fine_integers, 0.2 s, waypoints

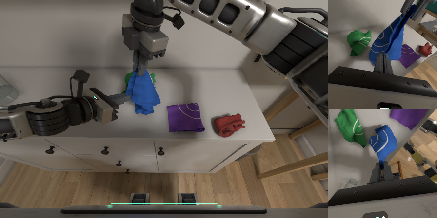R 433 72 1037, -2 27 -96, -74 -65 -17, 10. L 408 129 942, 69 -55 -47, -63 -78 0, 2. Base. Head 0 54. Camera 113 0 1286, 58 0 -81, 0 -100 0
43264,7195,103673,-26497,11639,1809,1042,40836,12854,94159,22947,-8106,13825,190,0,0,0,2,9484

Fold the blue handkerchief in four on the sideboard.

43261,7201,103842,-26494,11658,1815,2462,40835,12854,94182,22947,-8112,13830,41,-2,0,0,8,9478
